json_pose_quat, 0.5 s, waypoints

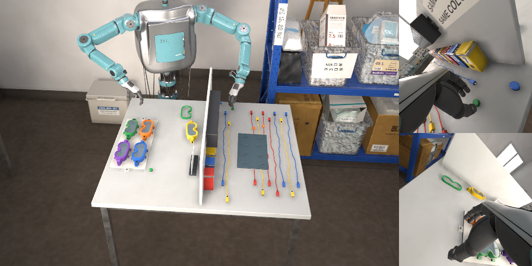R 360 -303 103, 0 0 -100, 70 71 0, 78, tips 15 0 125, 22 93 126, 4 93 126. L 505 304 49, -1 0 -100, -70 72 0, 30, tips 15 -25 124, 21 -70 125, 4 -70 125. Base. Camera 2548 -628 1483, -76 26 -60, 32 95 1
{"right": {"position": [0.360, -0.303, 0.103], "rotation": [0.002, -0.379, -0.925, 0.001], "gripper": 0.078, "thumb": [0.015, 0.000, 0.125], "index": [0.022, 0.093, 0.126], "middle": [0.004, 0.093, 0.126]}, "left": {"position": [0.505, 0.304, 0.049], "rotation": [0.002, 0.377, -0.926, -0.001], "gripper": 0.030, "thumb": [0.015, -0.025, 0.124], "index": [0.021, -0.070, 0.125], "middle": [0.004, -0.070, 0.125]}, "base": [0.000, 0.000, 0.000]}

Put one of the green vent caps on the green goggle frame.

{"right": {"position": [0.360, -0.302, 0.103], "thumb": [0.015, 0.001, 0.125], "index": [0.021, 0.093, 0.126]}, "left": {"position": [0.505, 0.303, 0.023], "rotation": [-0.003, 0.373, -0.928, 0.001], "thumb": [0.015, -0.026, 0.124], "index": [0.021, -0.069, 0.125], "middle": [0.004, -0.069, 0.125]}}
